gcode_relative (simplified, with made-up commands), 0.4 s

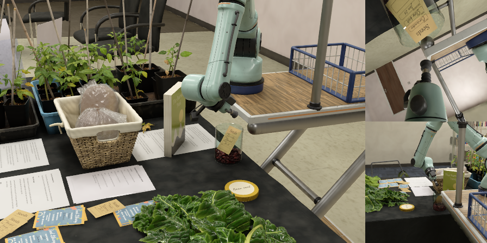R 422 244 172, -75 -25 -61, 10 -96 28, 40. Camera 997 1488 705, -28 -88 -38, -95 30 1

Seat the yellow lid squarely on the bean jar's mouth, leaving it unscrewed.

G91 G1 X-0.5 Y1.4 Z5.4 A0.4 B-1.5 C-0.4 S40.0
